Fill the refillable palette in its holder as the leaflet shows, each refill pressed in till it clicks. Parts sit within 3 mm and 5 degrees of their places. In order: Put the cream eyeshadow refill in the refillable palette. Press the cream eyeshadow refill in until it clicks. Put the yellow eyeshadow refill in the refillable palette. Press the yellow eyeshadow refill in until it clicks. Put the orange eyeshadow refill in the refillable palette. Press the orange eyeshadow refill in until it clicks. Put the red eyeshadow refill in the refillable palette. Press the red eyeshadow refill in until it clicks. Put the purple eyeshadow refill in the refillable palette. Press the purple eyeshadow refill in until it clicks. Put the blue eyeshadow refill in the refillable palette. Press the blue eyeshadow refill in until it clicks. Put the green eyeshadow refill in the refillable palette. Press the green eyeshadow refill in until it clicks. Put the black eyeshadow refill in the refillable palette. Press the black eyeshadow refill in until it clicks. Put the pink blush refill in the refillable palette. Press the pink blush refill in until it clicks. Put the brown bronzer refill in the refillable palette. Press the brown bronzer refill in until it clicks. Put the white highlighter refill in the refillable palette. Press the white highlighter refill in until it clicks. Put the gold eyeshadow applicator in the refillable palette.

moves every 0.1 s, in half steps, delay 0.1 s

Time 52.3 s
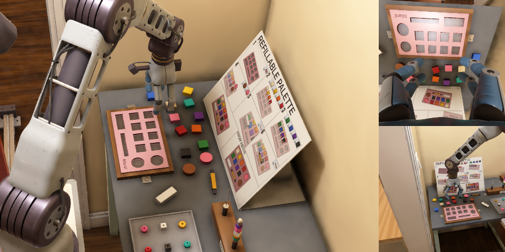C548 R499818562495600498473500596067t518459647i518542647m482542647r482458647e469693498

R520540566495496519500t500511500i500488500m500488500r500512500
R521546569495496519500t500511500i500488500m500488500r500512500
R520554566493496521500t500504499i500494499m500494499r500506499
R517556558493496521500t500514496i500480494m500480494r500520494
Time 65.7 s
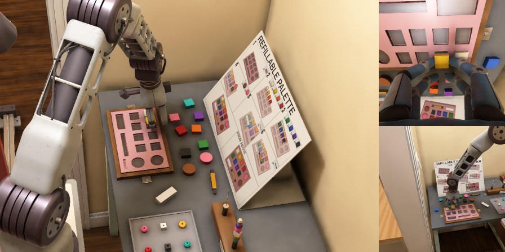C548 R498840563513599503480500598025t518480647i518521647m482515646r482486645e468703508

R500508500t500506498i500491497m500495498r500505498
R498504499t500508498i500489497m500493498r500507498
R496502499t500507498i500491497m500495498r500504498
R494502498t500503499i500496499m500500501r500500501
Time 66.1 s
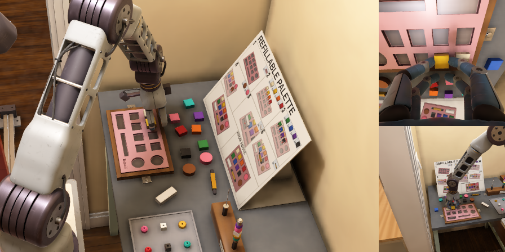C548 R498842563513599503480500598024t518480647i518520646m482512644r482489644e468704509

Rt500499500i500501500m500504501r500496501
Rm500505501
Rt500499500i500501500r500496501
Ri500502500m500503500r500497500
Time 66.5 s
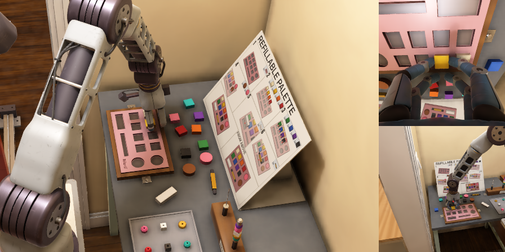C548 R498842563513599503480500598026t518479647i518520646m482513645r482488645e468703509

Rt500498499m500503500r500497500
Rt500497500i500504501m500504501r500497500
Ri500505501
Rt500499500i500506501m500502500
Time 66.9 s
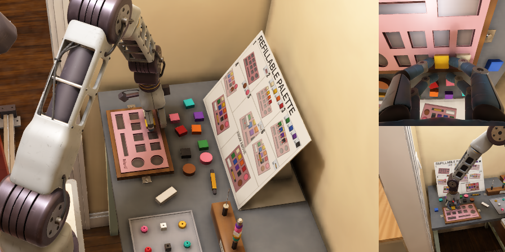C548 R498842563513599503480500598028t518477646i518521646m482516645r482484645e468703509

Rt500501500i500506501r500499500
Ri500507501
hold
Ri500507501
Ri500508501
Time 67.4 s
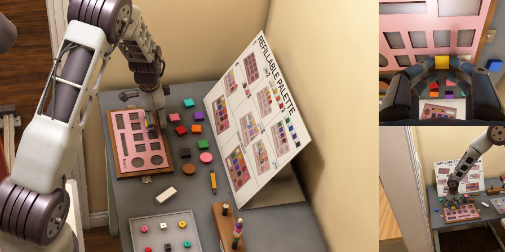C548 R498842562513599503480500598029t518477647i518522646m482518645r482483645e468703509

Ri500508502
R500496503i500508502
R500490503i500509502
R501484498
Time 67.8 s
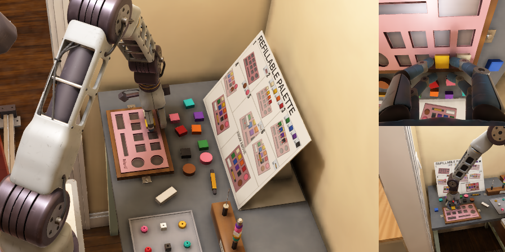C548 R498842562513599503480500598030t518477647i518523646m482518645r482483645e468703509

R502482491
R505486481i500501500m500501500r500499500
R510492475i500495500m500503501r500496501
R510502475i500493499m500504501r500495501
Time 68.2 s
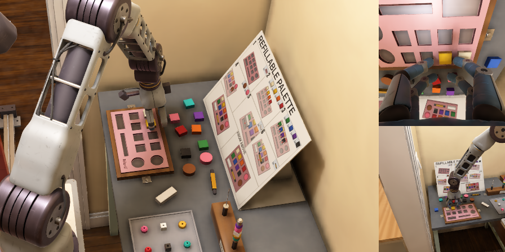C548 R498839560513599503480500598037t518477647i518530647m482519645r482482645e468701507

R506510484
R501516493
R500520497
R501520498i500499500
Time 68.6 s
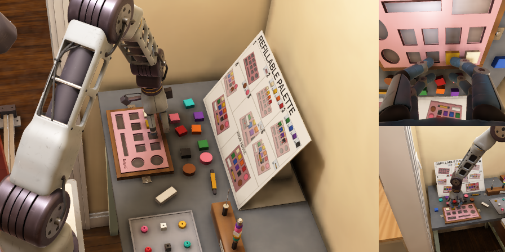C548 R499840557513599503480499598031t518477647i518524646m482522646r482478646e469700506

R500524497
R501522496i500500502m500501500
Ri500501503
R501520493i500502504
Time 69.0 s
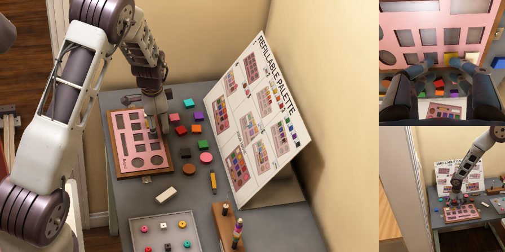C548 R499841558512599505480498598029t518477647i518522643m482522646r482478646e470701506

Ri500502505
hold
R502512494i500503506
R505502494
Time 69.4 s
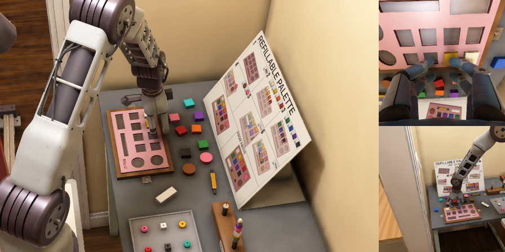C548 R499841558512599505480497598028t518477647i518521644m482523646r482478646e470701506

R521486497t500499500i500505505m500502500r500498500
R544472503496504499500i500505503
R570464509497506503500i500502500
R588470513498508506500t500499500i500499498
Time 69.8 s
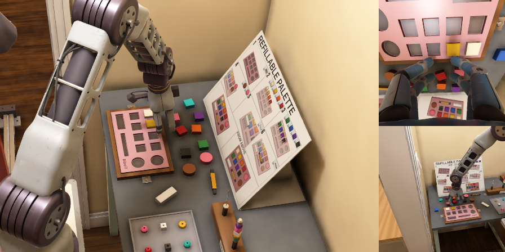C548 R505837558512599503482499598034t518476647i518526650m482524646r482477646e471700504

R598486514498510509500i500498497
R598500514498510509500
R586512512499510507500
R566522508499510507500
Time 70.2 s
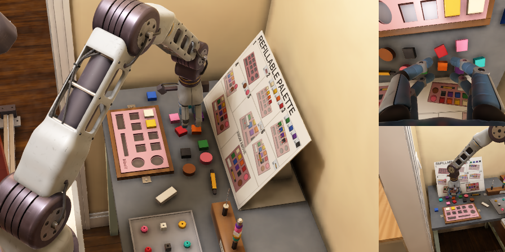C548 R524835561506600501488500599033t518476647i518524647m482525646r482476646e482705503

R543526507499508507500
R523524504499506507500
R509516502499504504500
hold
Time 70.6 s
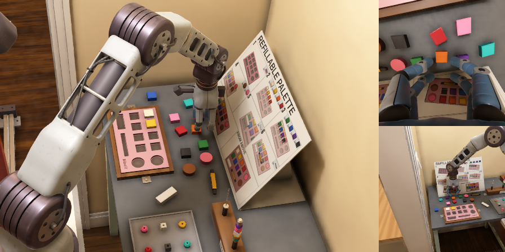C548 R532839562500600500493500600033t518476647i518524647m482525646r482476646e490713505

hold
hold
R500500500
R500506500
R500516500500502500500
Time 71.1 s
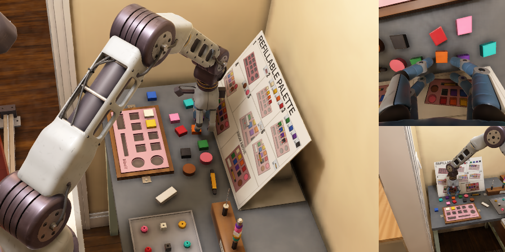C548 R532840562500600500494500600033t518476647i518524647m482525646r482476646e490714506

R500526500
R502528501
R500524500
R500518500
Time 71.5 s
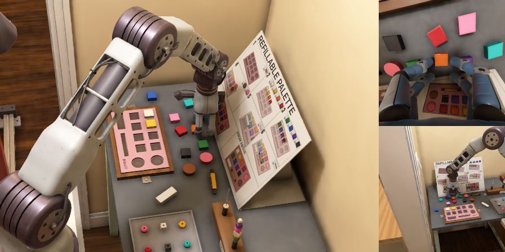C548 R532845562500600499495501600033t518476647i518524647m482525646r482476646e491717507

R500510500
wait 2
Rt500502500i500498500m500499500r500501500
Rt500505500i500495500m500496500r500504500
hold
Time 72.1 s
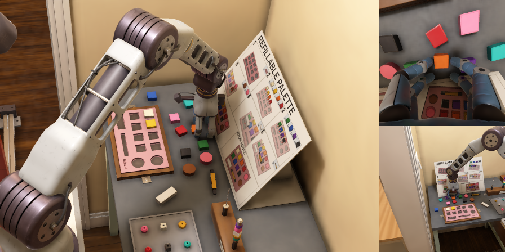C548 R532847562500600500495500600033t518476647i518524647m482525646r482476646e492718508

Rt500504500i500496500m500496500r500504500
Rt500501500i500498500m500499500r500501500
Rt500511496i500484494m500486495r500514495
R500498500t500520491i500471486m500474488r500526488
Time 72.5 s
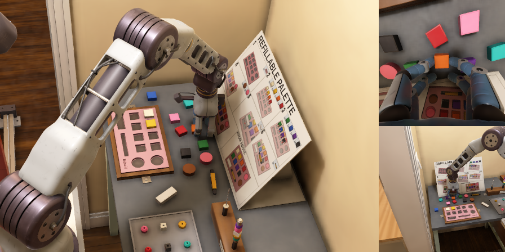C548 R532847562500600500495500600026t518479647i518521647m482521646r482480646e492718508

R498488499t500522490i500469485m500473487r500527487
R494472498t500520491i500472487m500485493r500515493
R477454494501498498500t500517494i500476491m500493498r500507498
R455446489501494496500t500514495i500479492m500496499r500504499
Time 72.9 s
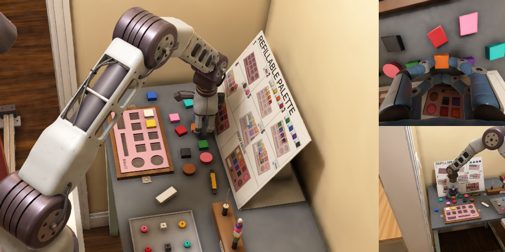C548 R532844562500600500495500600022t518481646i518519646m482506640r482495640e491716507

R428452480501492493500t500512496i500482494m500498500r500502500
R412466474501492493500t500510497i500485495m500501501r500499501
R404484472502490491500t500508498i500488497m500504502r500496502
R407498475502490491500t500506498i500491497m500506502r500494502
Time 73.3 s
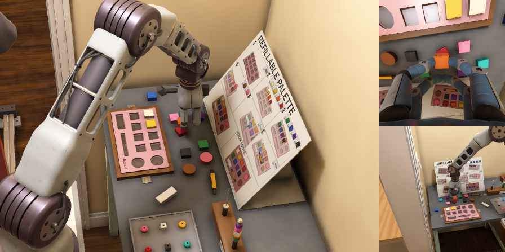C548 R519835558504600501490500599023t518481646i518520646m482507642r482494642e481704503

R420510478499490492500t500505498i500493498m500507502r500493502
R439518483499490492500t500504499i500494499m500507502r500493502
R462520489499492494500i500495499
R481518495501494496500t500506498i500492497m500500501r500500501
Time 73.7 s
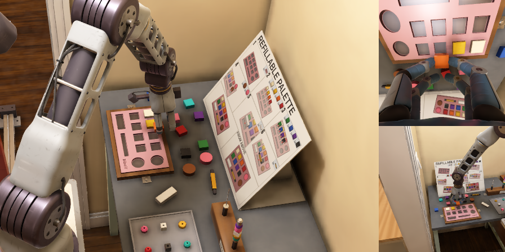C548 R503836553511599502483500598024t518480647i518520647m482514644r482487644e471697502

Rt500508497i500489496m500497499r500503499
R497504500i500489497m500496499r500504499
Rt500507498i500490497m500498499r500502499
Rt500506498i500491497
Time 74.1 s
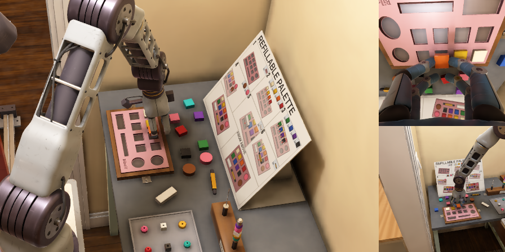C548 R500838553513599503480500598023t518481647i518520647m482513644r482487644e470698503

Rm500501500r500499500
Rt500505499i500492498m500502501r500498501
R503500500
hold
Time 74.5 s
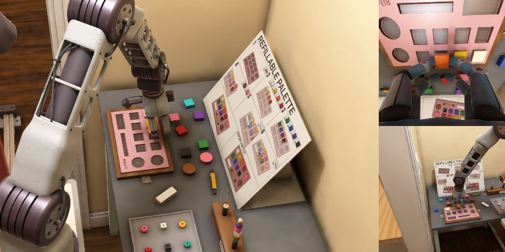C548 R500838553513599503480500598024t518481647i518520647m482513644r482488644e470698503

R501500498i500493498m500501500r500499500
Rt500504499i500494499m500502501r500498501
Ri500495499m500503501r500497501
Rt500503499m500503501r500497501
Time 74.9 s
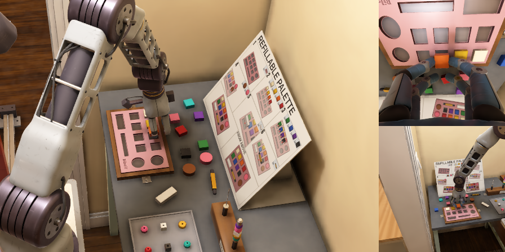C548 R501838552513599503480500598024t518480647i518520647m482515645r482486645e470698503

R500504500i500496499m500503501r500497501
R503512500498498499500
R503516500m500502500r500498500
R500514500t500502499
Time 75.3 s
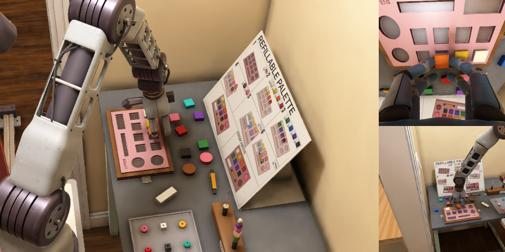C548 R501839552513599503480500598025t518480647i518521647m482518646r482483646e470698503

R500510500i500497499
R500508500t500504498i500494498m500498499r500502499
R498506499t500508498i500489497m500493498r500507498
R496502499t500511496i500484494m500489496r500511496
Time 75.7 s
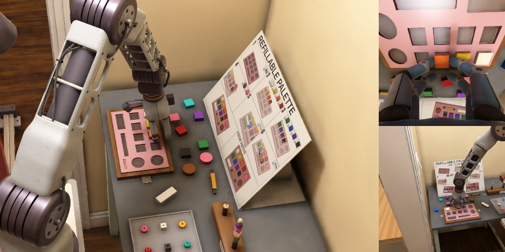C548 R501842552514599502479500598025t518480647i518521647m482519646r482482646e471700505

R496502499t500505499i500492498m500496499r500504499
Rt500499500i500501500m500505501r500495501
Rt500498500m500509502r500491502
Ri500502500
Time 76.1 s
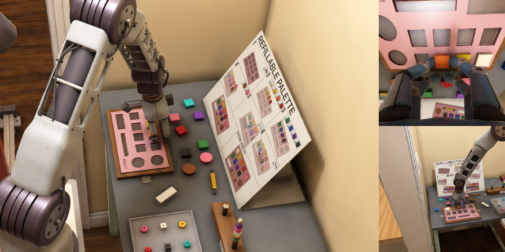C548 R500842552514599502479500598024t518480647i518520647m482513644r482488644e470700505

Rt500499500i500502500m500505501r500495501
Rt500498500i500503501m500503501r500497501
Ri500504501r500497501
hold
